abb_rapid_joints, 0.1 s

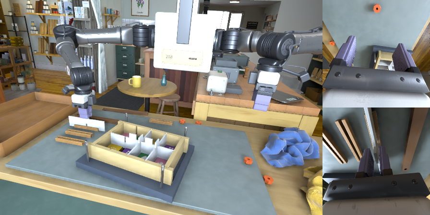R joints 85 70 -110 117 -104 69 -40, 410 -366 81, 0 0 -100, -100 0 0, 15. L joints 102 61 -102 116 94 -86 -45, 460 300 250, 0 0 -100, 98 -17 0, 77. Torso joints 528. Base. Camera 1085 98 454, -91 -17 -39, -21 98 6
T_ROB_R: MoveAbsJ [84.6,70.0,-110.2,117.0,-103.6,68.8,-40.2], vmax, fine, tool0;
T_ROB_R: g_MoveTo 15.4;
T_ROB_L: MoveAbsJ [101.8,60.9,-101.7,116.1,94.4,-86.1,-45.5], vmax, fine, tool0;
T_ROB_L: g_MoveTo 77.0;
Set_torso [527.5];
Set_base [0.0,0.0,0.0];

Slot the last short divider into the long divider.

T_ROB_R: MoveAbsJ [84.1,69.8,-110.2,116.6,-103.7,68.3,-40.4], vmax, fine, tool0;
T_ROB_R: g_MoveTo 0.4;
T_ROB_L: MoveAbsJ [101.8,60.9,-101.7,116.1,94.5,-86.2,-45.5], vmax, fine, tool0;
Set_base [0.2,0.0,0.0];
